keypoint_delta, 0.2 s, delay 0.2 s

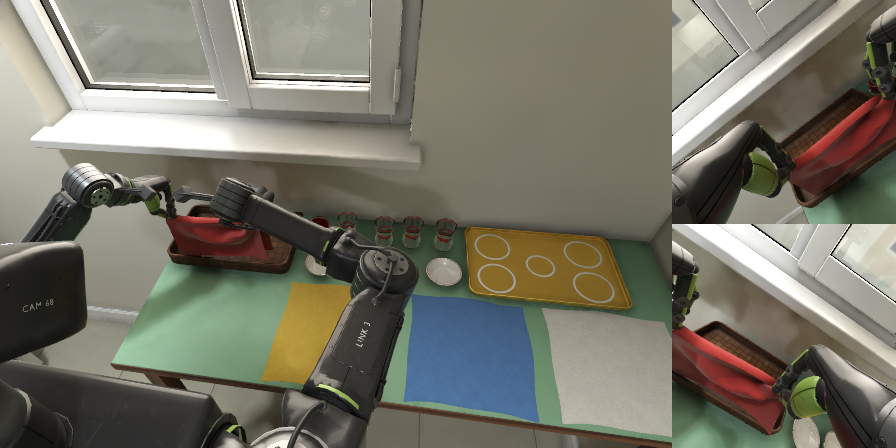R -226 651 656, -12 99 12, 12 -10 99, 0, tips 12 46 120, 22 44 123, 6 58 123, -10 43 56, -22 41 51. L -416 650 689, 10 99 8, -25 10 -96, 0, tips 14 -41 122, 23 -44 123, 5 -50 122, -10 -43 56, -22 -42 51. Base. Camera 819, -3 71 70, 100 5 0

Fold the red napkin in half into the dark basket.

R494486466t505516492i496488494m500493496r500500500l500500500 L494486466500499500500499500t505479490i496511494m500507496r499500500l501500501 B500500500
